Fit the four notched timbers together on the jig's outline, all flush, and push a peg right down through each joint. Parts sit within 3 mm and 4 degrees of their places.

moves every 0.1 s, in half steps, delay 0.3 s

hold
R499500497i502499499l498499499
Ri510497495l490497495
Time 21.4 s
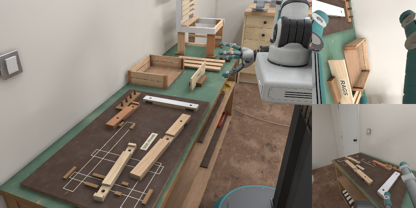C528 R584624593406523524512457589158t500410647i585472647m553573647r447573647l415472647e640508569

Ri519494489l481494489
Ri518494489l482494489
Ri516495489l484495489
R500498500i512496491l488496491
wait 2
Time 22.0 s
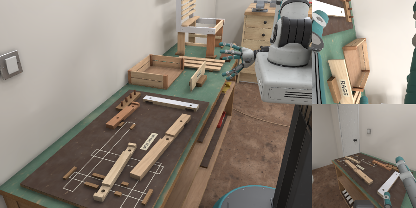C528 R584624593406523524512457589158t500410647i603466637m553573647r447573647l397466637e640508569

hold
R493500495498498499500t500504500m498497500r502497500
R486500491496494499500t500507500m496494500r504494500
R472500479491486495500t500510500m494492500r506492500
R456500464486478493500t500510500m494492500r506492500
R441500451481468489500t500509500m494492500r506492500
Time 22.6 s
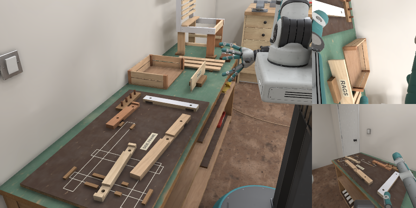C528 R583624593406523523512457590158t500411647i613463629m552572647r448572647l387463629e640508569

R437502441478464484500t500507500m494492500r506492500
R440500437480464480500t500505500m494491500r506491500
R446498438480464478500t500505500m494491500r506491500
R454498439484464475500t500506500m494491500r506491500
R458498440486466474500t500507500m493491500r507491500
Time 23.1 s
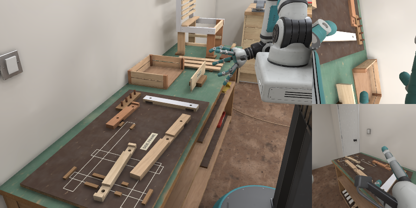C528 R571625582406534497486471595131t500426647i613463629m543559647r457559647l387463629e628504567

R463498444489470472500t500508500m493491500r507491500
R467496445493472472500t500508500m493491500r507491500
R470496448496472471500t500508500m493491500r507491500
R473498452498474470500t500508500m493491500r507491500
R475498457502476471500t500509500m497495500r503496500
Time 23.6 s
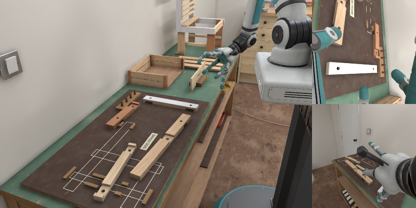C528 R558625564423552462452493588102t500436647i613463629m533546647r467546647l387463629e613496557

R477496459506478472500t500509500m497496500r503496500
R475494463510480474500t500510500
R474494465513480477500t500503499m497496499r503496499
R473496469514482480500t500513496i498501502m493490496r507490496l502501502
R472496471516484480500t500503500i500500499m500500499r500500499l500500499
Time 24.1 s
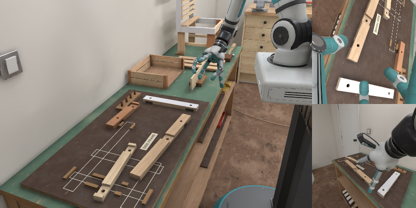C528 R551625551452570447433510574077t500449647i613463629m526536647r474536647l387463629e603490544

R470494472520486482500t500505500i499500500m499498500r501498500l501500500
R465492472522486487500t500498502i501500499m504505502r496505502l499500499
R462490471521488489500
R460490470522490493500
R454488468522490498500
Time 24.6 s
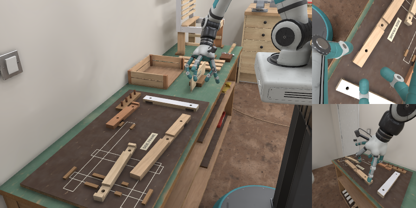C528 R544625542477585453424515564062t500459646i611464630m522531645r478531645l389464630e598487531

R451486465523490500500
R448484462523490502500
R447482459521490506500
R445480452520492509500
R443476445519492513500
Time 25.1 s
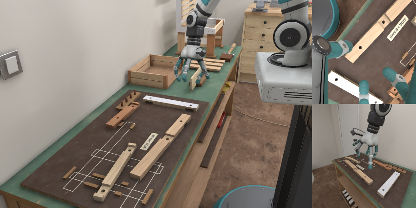C528 R531623534487595471418506558068t500458647i613464629m525534647r475534647l387464629e596484521

R444472439515492516500
R444470433514492520500
R445466422511492521500
R448462415509492522500
R453458408504490525500
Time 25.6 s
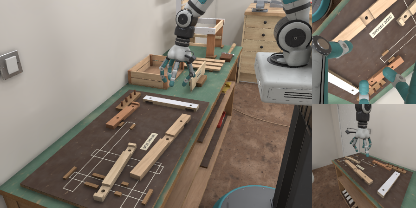C528 R515617520479597489414488550068t500458647i613464629m525534647r475534647l387464629e597483512

R456454401501490526500
R462450394499490527500
R470448391495488526500
R482450399492488521500
R490458417491490518500
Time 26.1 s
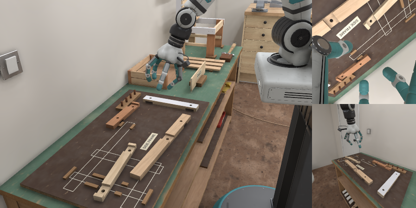C528 R499606495459591494416465541068t500458647i613464629m525534647r475534647l387464629e601482504

R496472447493494512500
R501484475
R501492492
R503498499499498502500
hold
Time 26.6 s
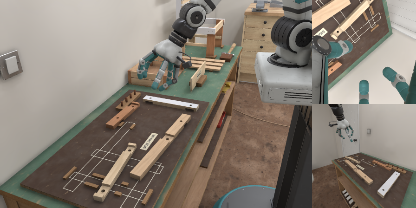C528 R493595471444582485420452536068t500458647i613464629m525534647r475534647l387464629e606481501

hold
hold
hold
R503498503
R504496506
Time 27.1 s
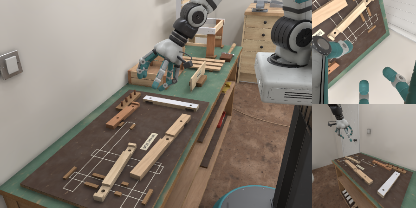C528 R493594469444581484420451535068t500458647i613464629m525534647r475534647l387464629e606481501

hold
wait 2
B501501500
B507506500
B518516500
R496502499 B528526500
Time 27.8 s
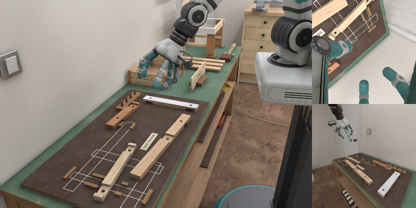C528 R493594470444581484420451536068t500458647i613464629m525534647r475534647l387464629e607480501

B535532500
B535532500
B529527500
B518517499
hold
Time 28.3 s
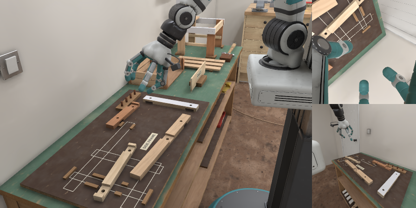C528 R481594462443581484420451536068t500458647i613464629m525534647r475534647l387464629e593481494

hold
hold
hold
hold
hold
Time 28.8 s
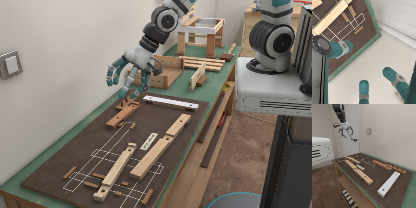C528 R471594457443581485420451536068t500458647i613464629m525534647r475534647l387464629e584480488

hold
hold
hold
hold
hold
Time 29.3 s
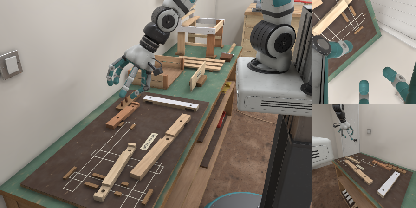C528 R470594457444581485420451536068t500458647i613464629m525534647r475534647l387464629e583480488

R502506501e500508500
R501516503e500518500
R501526503e500528500
R503534503e500536500
R504544501e496540499
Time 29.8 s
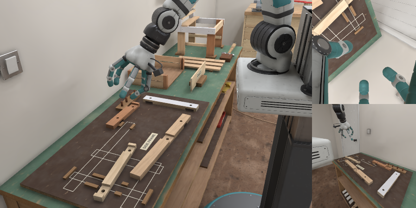C528 R470595457444581485420451536068t500458647i613464629m525534647r475534647l387464629e583481488

R502548501e492542497
R501542503e496542499
R501540503e500540500
R503538503e498540499
R502536501e500538500
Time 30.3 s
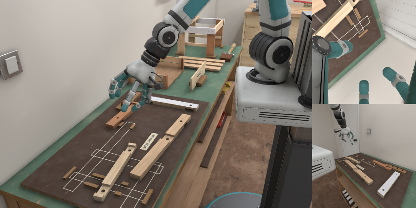C528 R470607457444581485420451536068t500458647i613464629m525534647r475534647l387464629e582491488

R502534501e502538501
R501536503e500540500
R501538503e500540500
R501536503e500540500
R504538501e500540500
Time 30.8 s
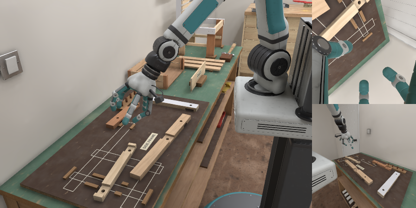C528 R470618457444581485420451536068t500458647i613464629m525534647r475534647l387464629e582502488

R504538501e500540500
R501538503e500540500
R501536503e500540500
R501538503e500540500
R502536501e500540500
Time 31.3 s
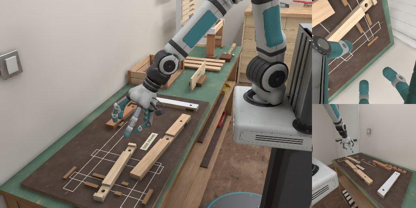C528 R470629457444581485420451536068t500458647i613464629m525534647r475534647l387464629e582513488

R502536501e500540500
R502538501e500540500
R503534503e504540501
R503524503e509538503
R501514503e506524502
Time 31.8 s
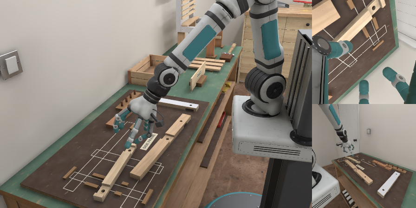C528 R470640457444581485420451536068t500458647i613464629m525534647r475534647l387464629e582524488

hold
hold
hold
hold
hold
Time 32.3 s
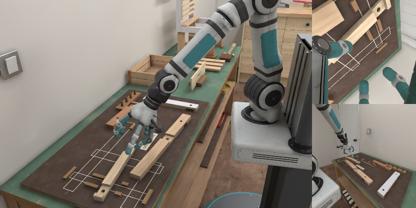C528 R470645457443581484420451536068t500458647i613464629m525534647r475534647l387464629e584532488

R500500500501500496500
R492500499502500488500
R474504495507500470500
R460514492512500455500
R455534490513500452500
R457552489513500454500
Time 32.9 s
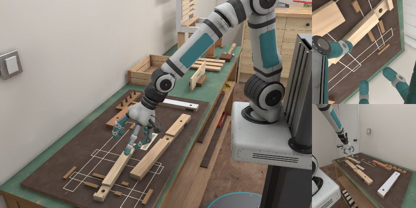C528 R469646457450585486417457535068t500458647i613464629m525534647r475534647l387464629e582532488

R461564490514500456500
R469576493511500464500
R479574494507500475500
R492550499502500488500
R500522500
